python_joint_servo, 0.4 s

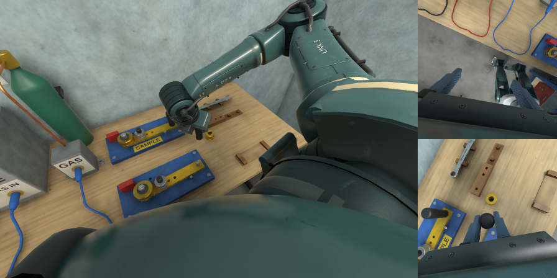R joints 102 50 -119 124 -113 91 -40, 404 -279 109, 21 -42 -88, -89 -45 0, 28. L joints 20 114 10 132 -53 96 -138, 259 327 325, 0 0 -100, 0 -100 0, 110. Torso joints 438. Base. Head -41 50. Camera 88 -51 511, 49 -42 -77, -66 -76 0
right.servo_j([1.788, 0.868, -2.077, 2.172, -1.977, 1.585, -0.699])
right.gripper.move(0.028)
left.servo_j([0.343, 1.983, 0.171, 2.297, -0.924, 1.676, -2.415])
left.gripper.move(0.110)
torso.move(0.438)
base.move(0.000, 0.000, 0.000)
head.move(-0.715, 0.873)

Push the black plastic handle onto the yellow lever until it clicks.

right.servo_j([1.729, 0.684, -2.004, 2.308, -1.840, 1.711, -0.297])
right.gripper.move(0.001)
left.servo_j([0.342, 1.985, 0.174, 2.296, -0.922, 1.676, -2.415])
